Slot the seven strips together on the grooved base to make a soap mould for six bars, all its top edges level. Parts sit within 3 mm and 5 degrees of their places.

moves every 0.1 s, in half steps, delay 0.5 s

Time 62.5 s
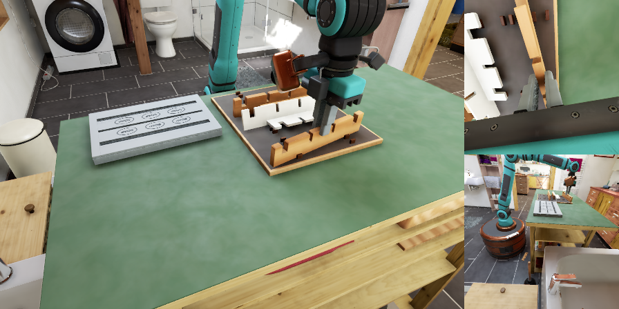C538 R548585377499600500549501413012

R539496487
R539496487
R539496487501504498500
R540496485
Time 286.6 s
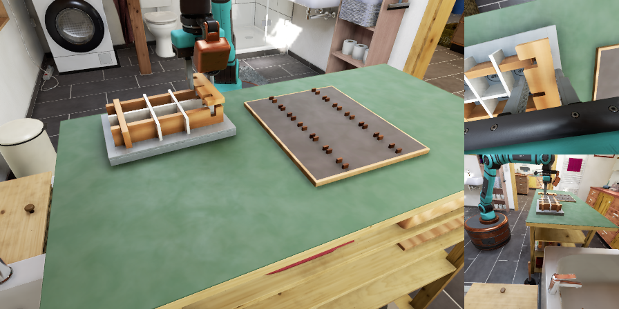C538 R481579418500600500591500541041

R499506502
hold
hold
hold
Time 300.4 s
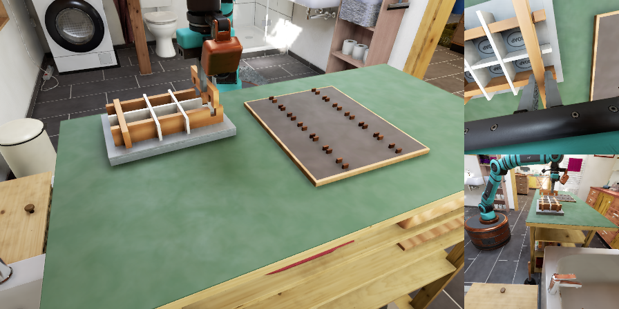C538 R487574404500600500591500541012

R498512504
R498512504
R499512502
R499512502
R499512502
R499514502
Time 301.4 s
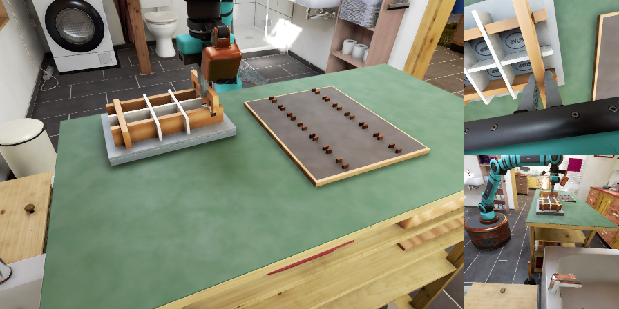C538 R487577404500600500591500541012

R499512502
R499512502
R499514502
R501512503
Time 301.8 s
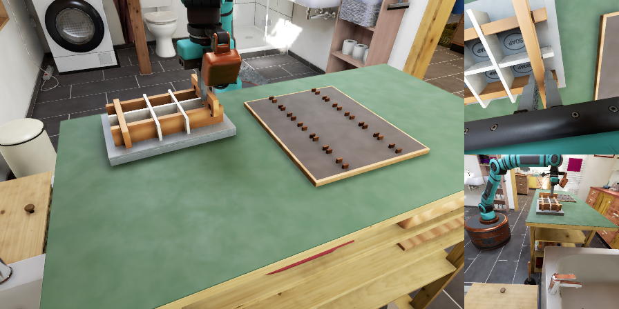C538 R487580404500600500591500541012

R501514503
R501512503
R499512502
R499512502
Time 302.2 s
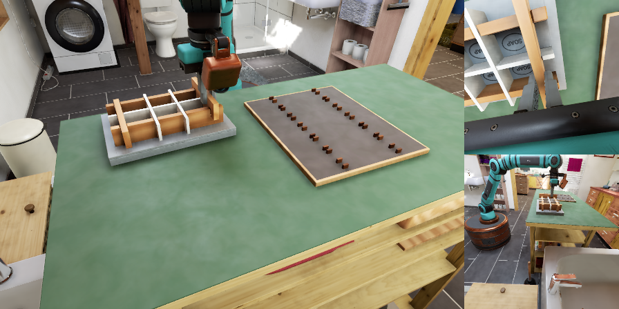C538 R487582404500600500591500541012

R499510502
hold
R499502502
hold
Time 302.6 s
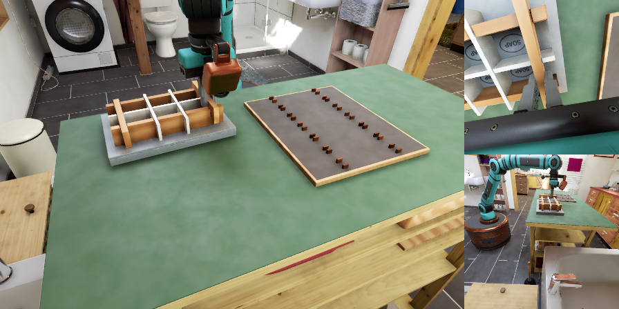C538 R487584404500600500591500541012

hold
hold
R501498503500500500516
hold
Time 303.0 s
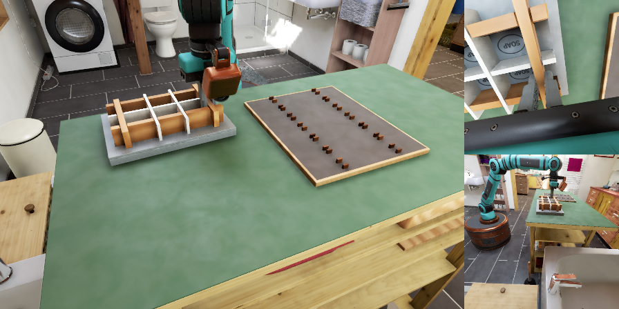C538 R487586404500600500591500541012

hold
hold
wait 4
R499496502
R499488502
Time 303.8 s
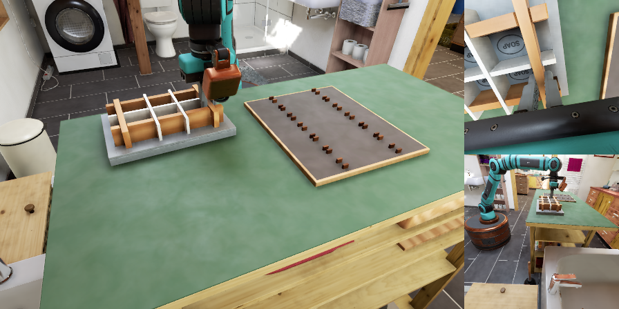C538 R487586404500600500591500541024

R499476502
R499454502
R499434502
R499410502
R501392503500500500540
R501386503500500500540
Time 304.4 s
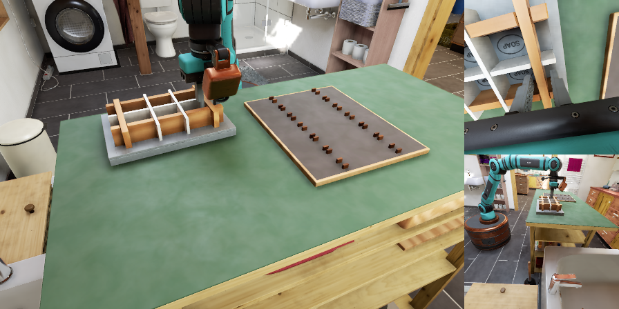C538 R487586404500600500591500541028

R501392503500500500540
R501412503500500500533
R499434502
R498454504
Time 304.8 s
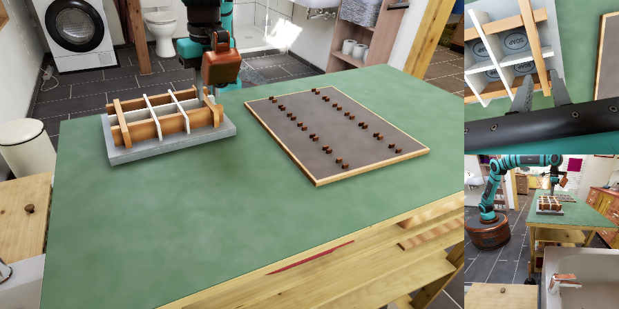C538 R487574404500600500591500541034

R498470504
R499482502
R501490503
hold
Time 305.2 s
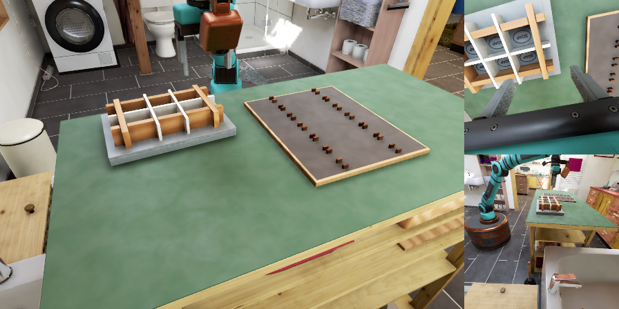C538 R487560404500600500591500541088

hold
hold
hold
hold
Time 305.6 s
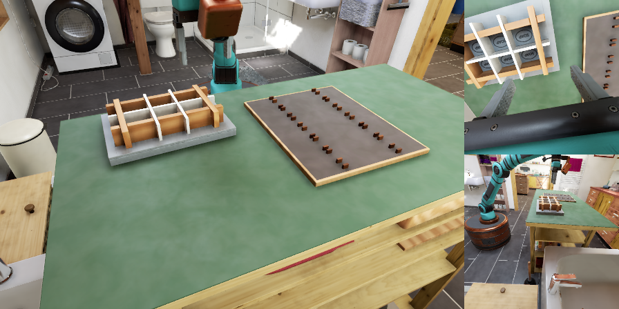C538 R487557404500600500591500541088

hold
hold
hold
hold
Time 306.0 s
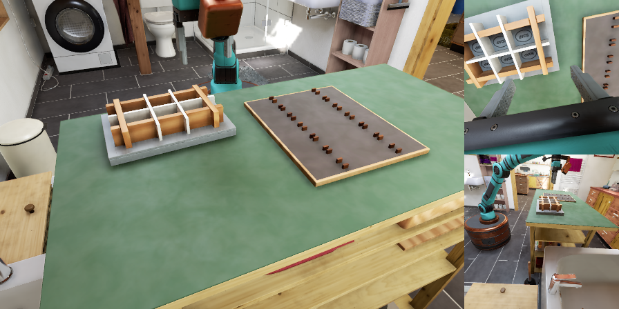C538 R487556404500600500591500541088

hold
hold
hold
hold
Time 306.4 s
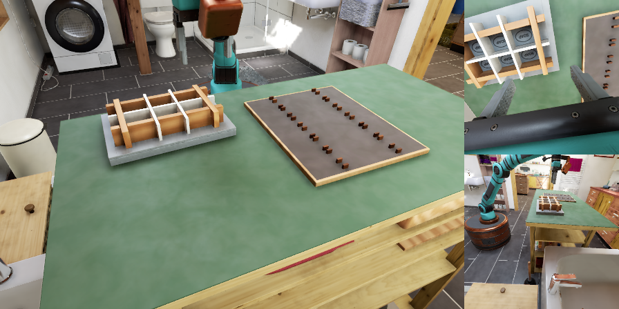C538 R487556404500600500591500541088

done
